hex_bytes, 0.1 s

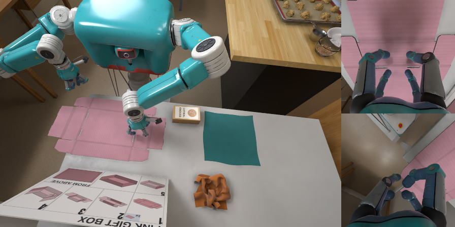R -412 648 489, 1 100 1, -13 1 -99, 6, tips 0 0 123, 19 0 91, 0 19 91, -19 0 91. L -104 697 286, 0 100 0, 61 0 -79, 50, tips 0 32 123, 32 0 123, 0 -32 123, -32 0 123. Base. Camera 1488, 4 88 47, 100 -5 0

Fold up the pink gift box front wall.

800800800800800800F3D80080080080080080080080080080080080089D89B7FE80080080098D800800800800800800800800800800800800800800800
